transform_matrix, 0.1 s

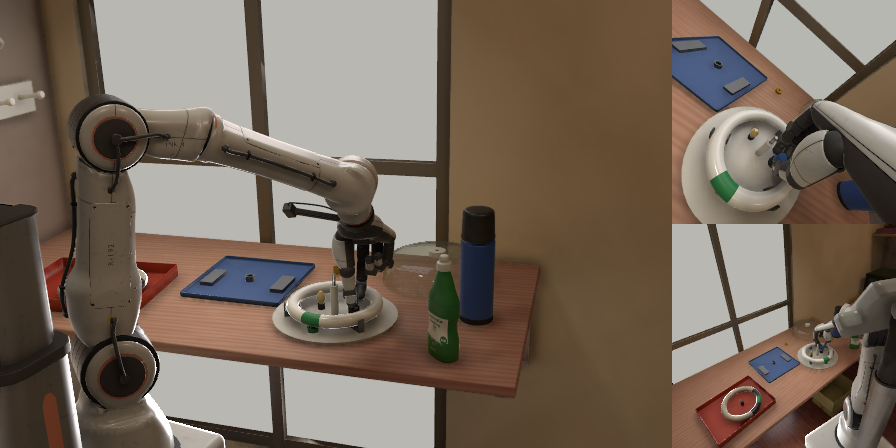R 517 -194 823, -2 2 -100, 97 26 -1, 9, tips 21 49 176, 34 78 177, 9 81 178, -14 58 93, -30 55 84. Base. Camera -749 -806 1433, 85 43 -31, 44 -90 -3
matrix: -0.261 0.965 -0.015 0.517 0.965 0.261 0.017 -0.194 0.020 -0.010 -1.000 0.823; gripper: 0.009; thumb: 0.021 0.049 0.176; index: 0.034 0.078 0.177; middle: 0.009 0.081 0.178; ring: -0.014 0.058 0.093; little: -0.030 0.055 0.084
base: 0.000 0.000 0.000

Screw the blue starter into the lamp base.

matrix: -0.011 1.000 -0.012 0.517 1.000 0.011 0.008 -0.194 0.008 -0.012 -1.000 0.822; gripper: 0.000; thumb: 0.023 0.067 0.171; index: 0.032 0.070 0.175; middle: 0.008 0.071 0.174; ring: -0.015 0.058 0.090; little: -0.029 0.056 0.080
